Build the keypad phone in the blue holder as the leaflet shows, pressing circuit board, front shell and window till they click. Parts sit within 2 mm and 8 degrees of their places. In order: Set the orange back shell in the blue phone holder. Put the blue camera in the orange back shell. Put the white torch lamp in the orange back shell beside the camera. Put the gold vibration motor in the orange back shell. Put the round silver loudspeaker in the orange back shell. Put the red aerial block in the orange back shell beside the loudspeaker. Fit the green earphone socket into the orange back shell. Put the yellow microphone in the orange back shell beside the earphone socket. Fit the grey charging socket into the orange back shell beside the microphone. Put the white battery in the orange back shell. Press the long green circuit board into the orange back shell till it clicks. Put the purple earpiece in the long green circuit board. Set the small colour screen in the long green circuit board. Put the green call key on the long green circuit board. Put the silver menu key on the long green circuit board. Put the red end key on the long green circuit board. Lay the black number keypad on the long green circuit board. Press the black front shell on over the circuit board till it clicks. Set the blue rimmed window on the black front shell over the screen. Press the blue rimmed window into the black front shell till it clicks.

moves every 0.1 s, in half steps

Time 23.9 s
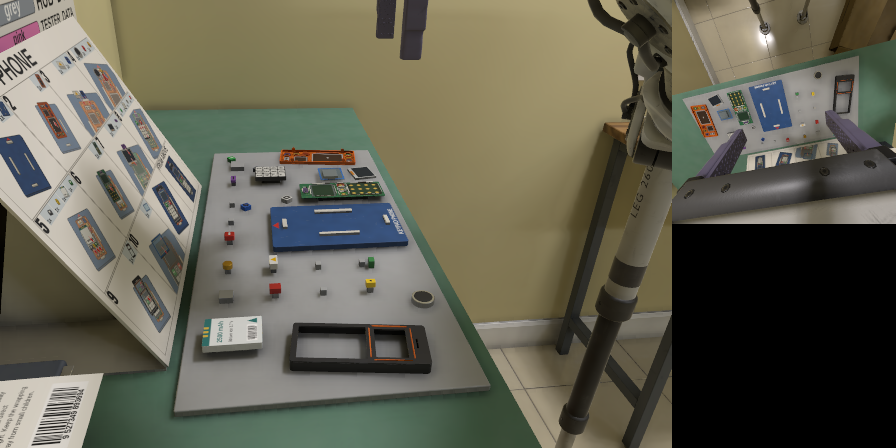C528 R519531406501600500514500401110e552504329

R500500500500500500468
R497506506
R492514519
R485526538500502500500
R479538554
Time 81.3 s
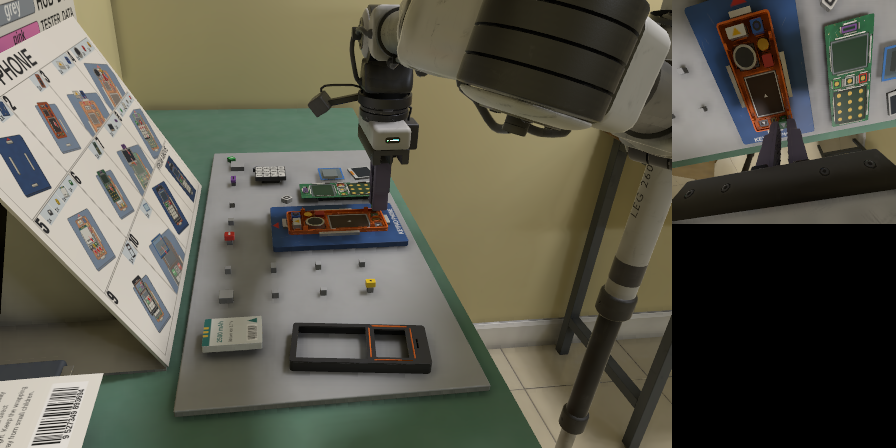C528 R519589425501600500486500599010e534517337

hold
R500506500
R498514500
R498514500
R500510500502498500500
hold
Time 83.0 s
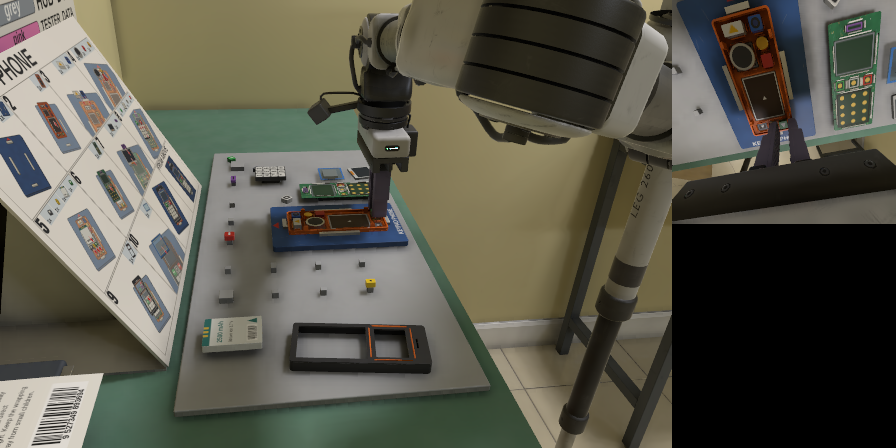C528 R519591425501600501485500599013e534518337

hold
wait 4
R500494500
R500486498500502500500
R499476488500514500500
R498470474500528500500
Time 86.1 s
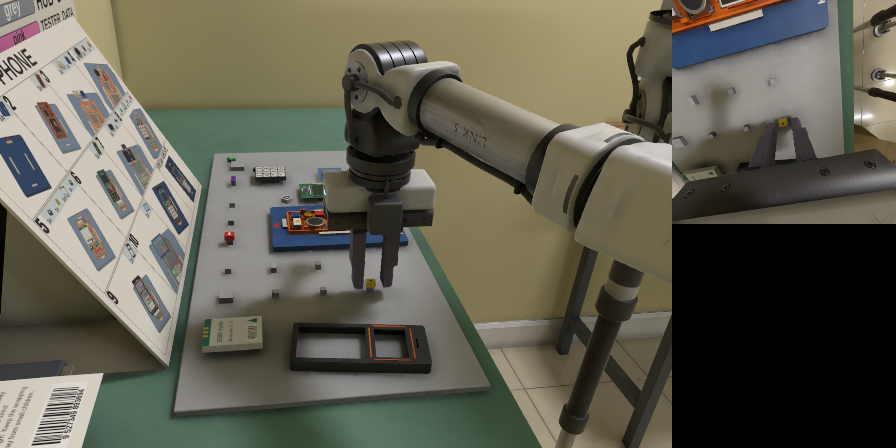C528 R514592381500600501599500514022e569540309

hold
hold
R500500500500500500487
hold
hold
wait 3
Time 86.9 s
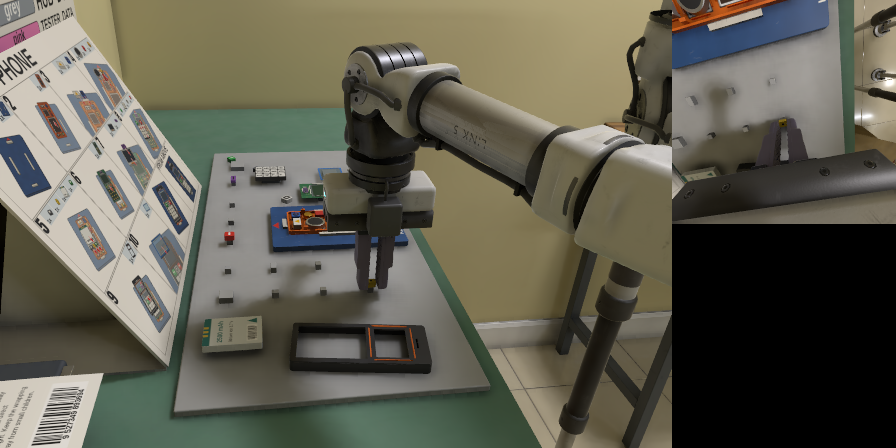C528 R514592381500600501599499514010e569540309

hold
hold
R500492500500500500497
R500484504e494500503
R501474514
R503472530
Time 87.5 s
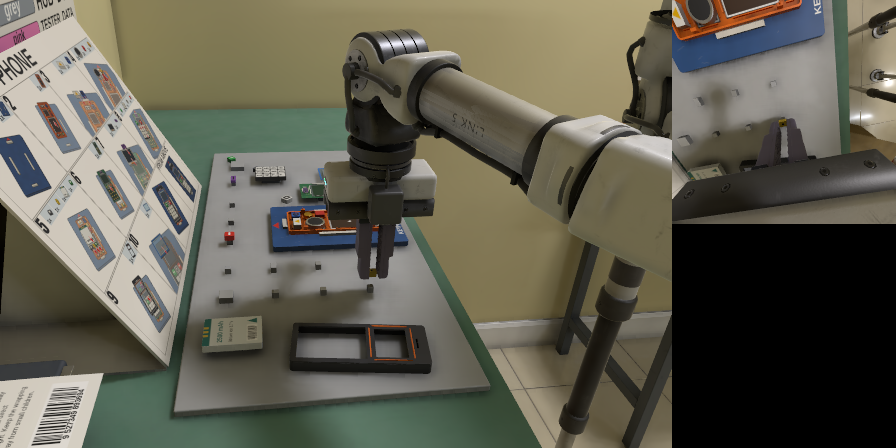C528 R515589382500600501599500514010e568540309

R505472550
R509480571
R510490587
R511498599
R512504603
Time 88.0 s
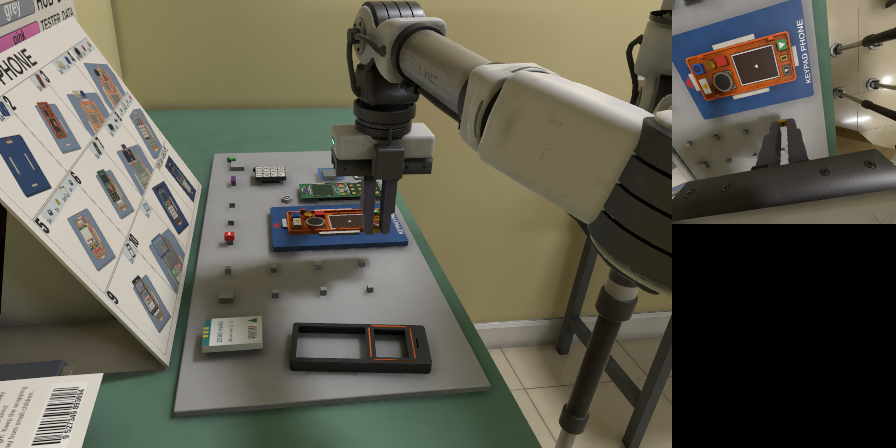C528 R517585403500600500599500514010e552534318

R512510601
R510514583
R508516564
R506512538
R502506522
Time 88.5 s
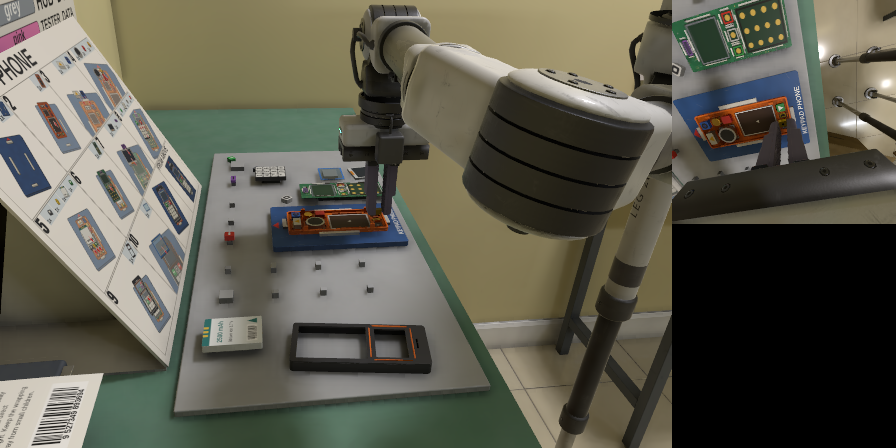C528 R519588419500600500599500514010e536532331

hold
hold
R500500500
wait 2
R500508500
R500514498
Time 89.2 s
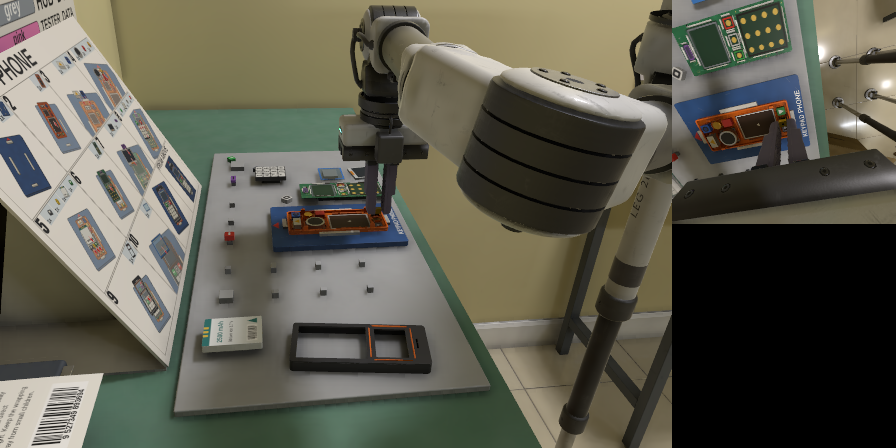C528 R519589420500600500599500514010e535532331

R500514500
R498510500
R500506500
R500504500
hold
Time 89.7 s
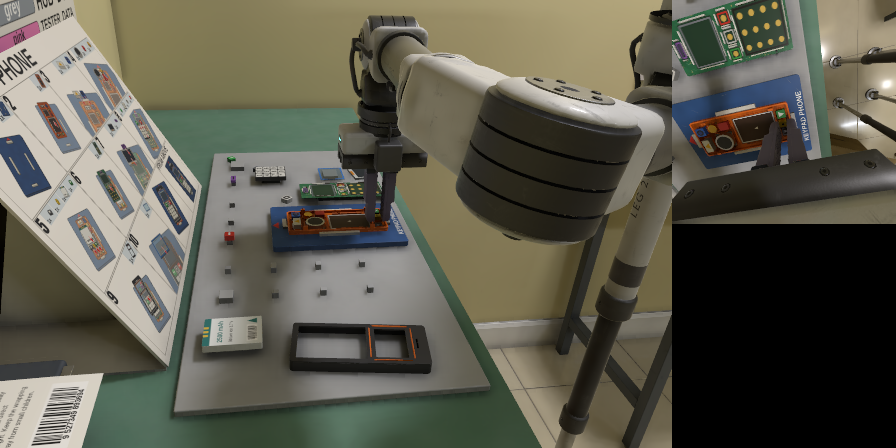C528 R518591420500600500599500514010e535533331

hold
hold
R500500500500502498503
hold
R500500500500500500500
hold
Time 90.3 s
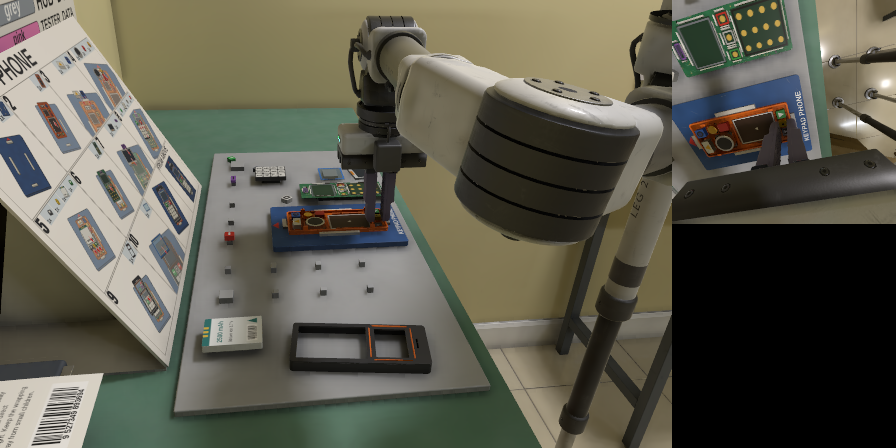C528 R518591420501600500599499513013e535533331

hold
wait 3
R500494500
R498484502
R489474511500504500500
R478468524500508500500
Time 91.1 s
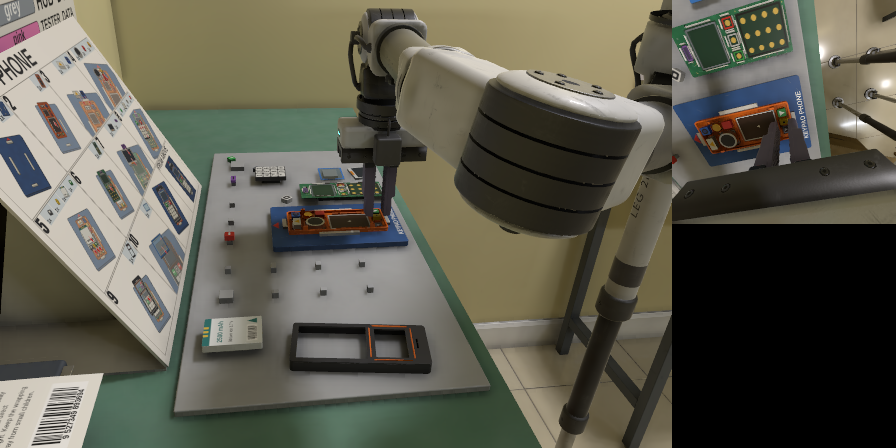C528 R518589421501600500599499512013e534532332

R462472542498514500500
R445478559500518500506
R431488575500524500500
R423496582500528502500
R420500586500528502500
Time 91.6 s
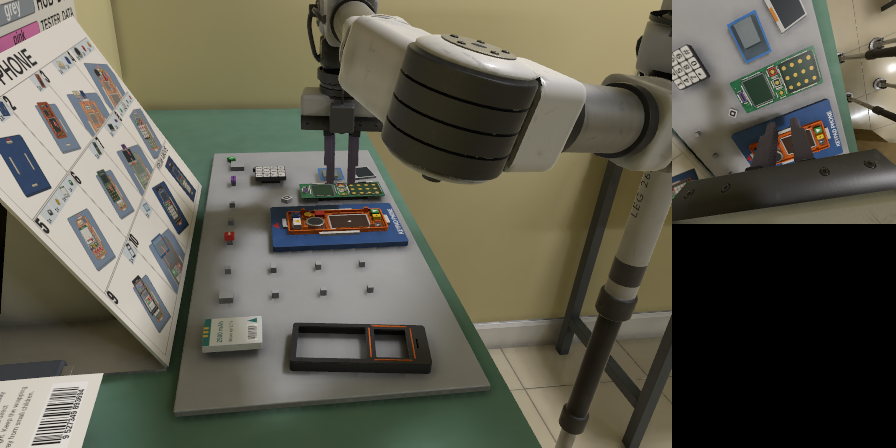C528 R504584436501600500600499495019e522530348

R418498588500528502500
R418498588500528502500
R418500588502528502500
R418508588502528504500
R422516584500528504500
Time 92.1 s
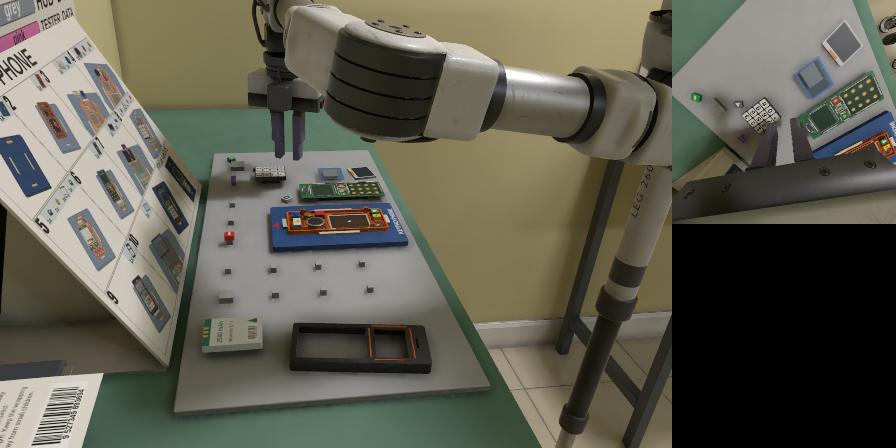C528 R483584458501600500596499471019e512531373

R434524570500524502500
R449528553500518502500
R467524531502510502500
R482514518502506502500
R493506507
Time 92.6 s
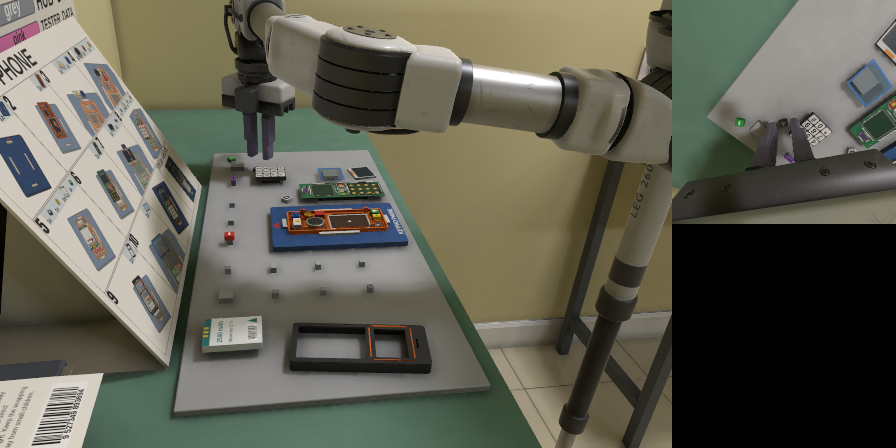C528 R472590469501600500591499458019e509535388

hold
hold
hold
hold
R500502500498500500500
hold
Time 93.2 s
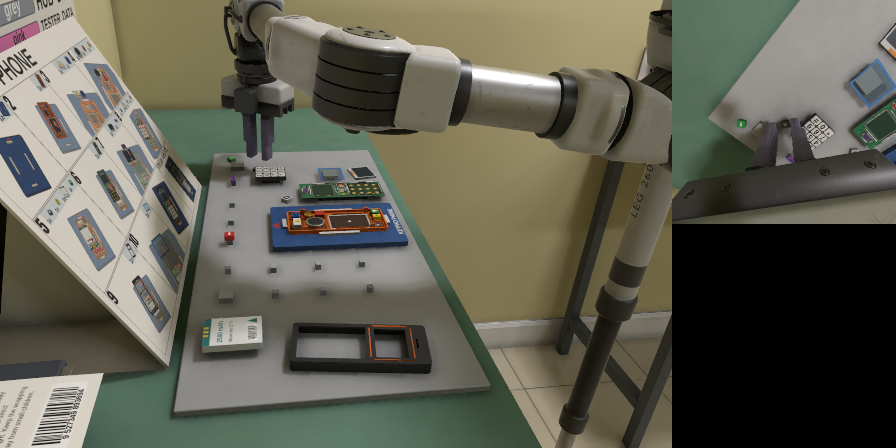C528 R472591470500600499591499458019e509535388

R500504500498502498500
R500506500
R500510500
R500512500
R500512500
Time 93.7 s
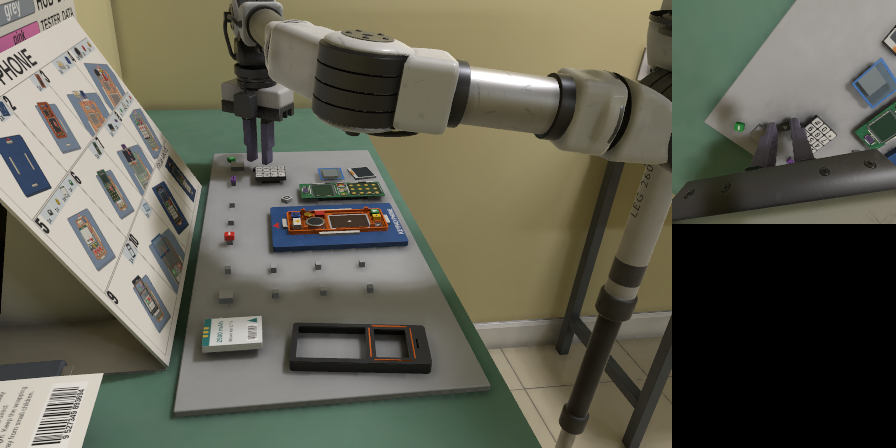C528 R472593470501600499590498457019e509536389

R500512500
R500510500
R500510500
R500508500
R500506500
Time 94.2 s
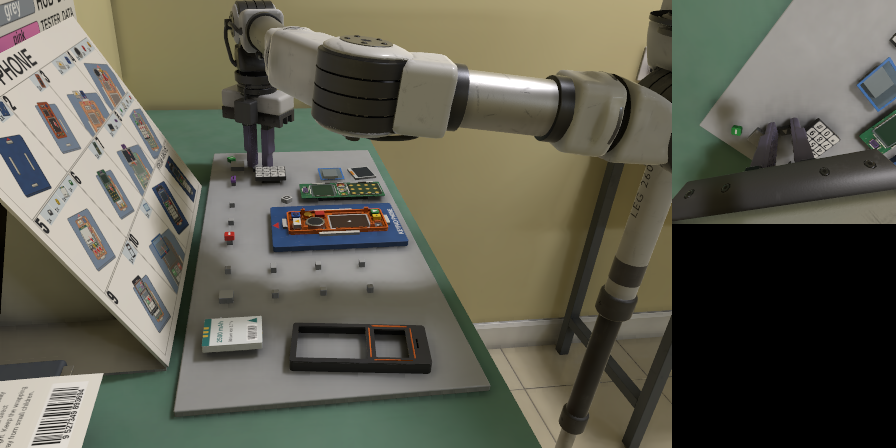C528 R472595470501600499590498457019e509537389

hold
R500502500500500500492
hold
hold
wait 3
R500496500500500500497
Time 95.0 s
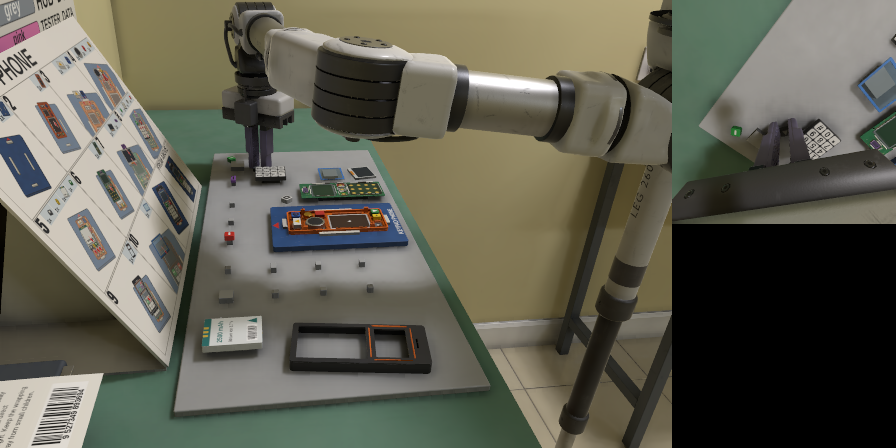C528 R472595470501600499590498457013e509537389

R500494502500498500500
R501492506500490500500
R503494512500480500500
R506494518500470500500
R508496521500464500500e500504516
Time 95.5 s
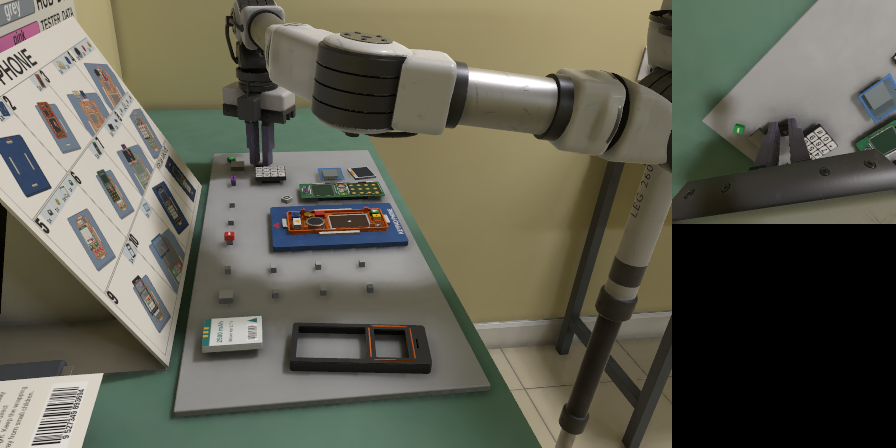C528 R472594472501600499595498468013e509536391

R508500521500460500500
R506504520500460500500
R503506516500462502500
R503506514502466502500
R503506508502476500500
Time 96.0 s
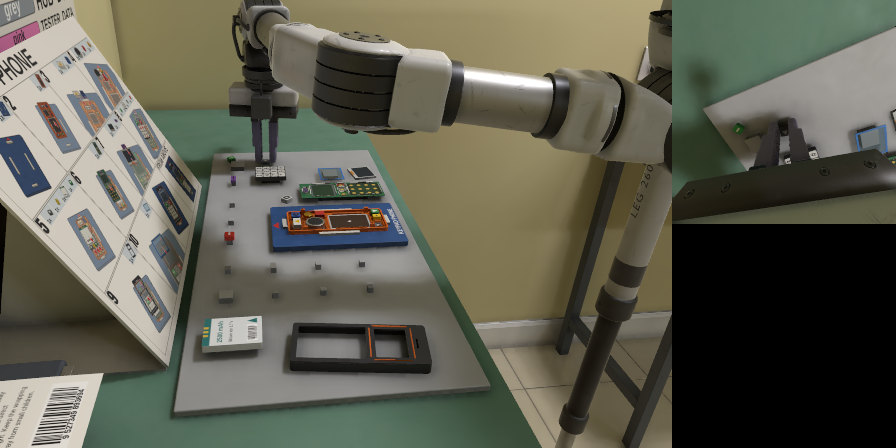C528 R474595477501600499600499501013e508537394

R502506504500486500500
R500504502500494500500
R500502502500498500509
R500502500
hold
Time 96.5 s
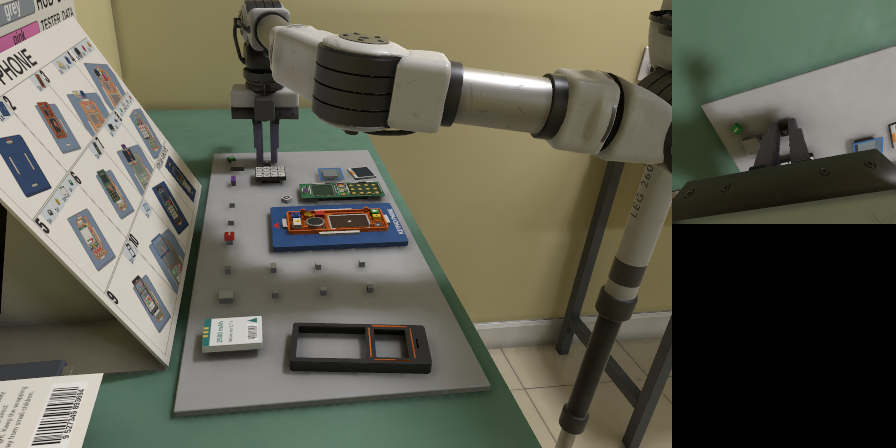C528 R474595477501600499600499508013e508537395

hold
hold
hold
R500492500
R500482500500502500500
R500476500502512500500
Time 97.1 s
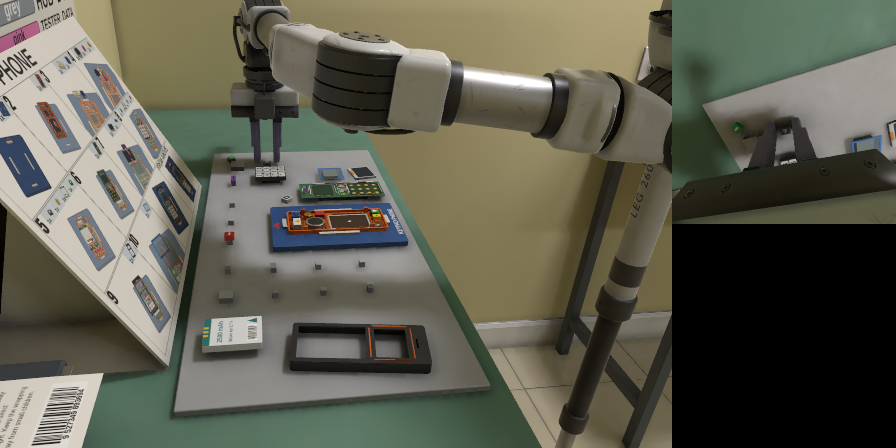C528 R474594477501600499600499507022e508537395

R500478500504526500500
R500482500506546499500
R500486500508562499500
R500494498510578497500
R502498498512588495500
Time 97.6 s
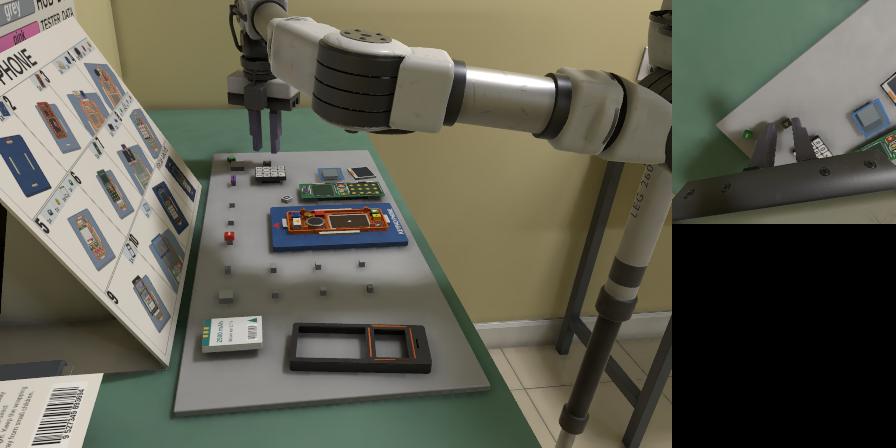C528 R474590477503600505594499465022e508537392

R502500498509594493500
R502500498509596493500
R504498496507596491500
R503500494505592489500
R504500496503576490500
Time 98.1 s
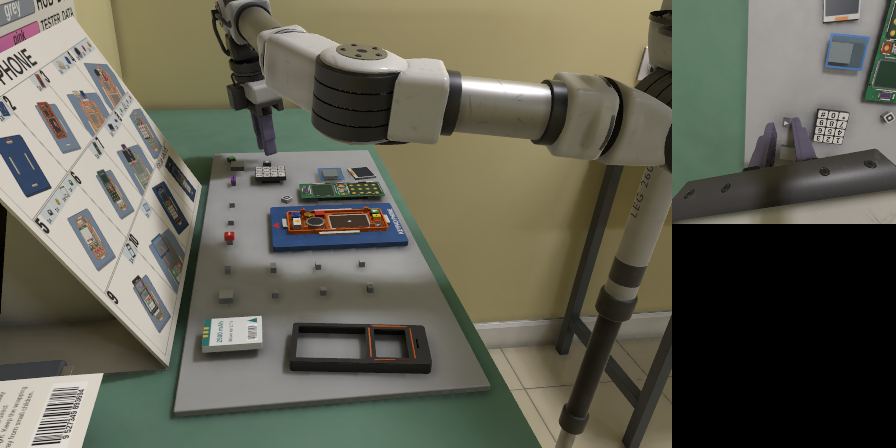C528 R475590476516599505538499408022e508540394

R502500498501558492500
R500500496502536496500
R500500498500520498500
R500500498500508500500
hold
